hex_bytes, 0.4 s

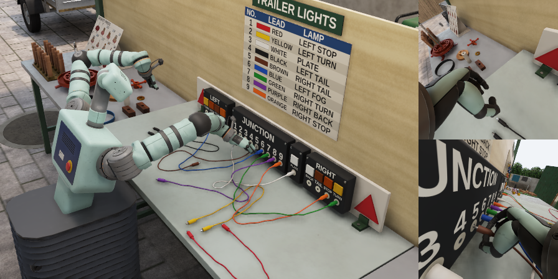R 191 1074 1757, 58 79 19, 53 -20 -82, 2, tips 13 28 90, 17 47 91, 6 38 53. L -251 926 2086, 44 90 -7, 38 -26 -89, 12, tips 15 -22 90, 14 -57 91, 5 -37 62. Base. Camera 1918, 0 50 87, 100 0 0

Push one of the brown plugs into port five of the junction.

8347E87E28158117FDFFF8128647BE8137B57BF800800800804805803800800800DAB800800800800800800800800800800800800
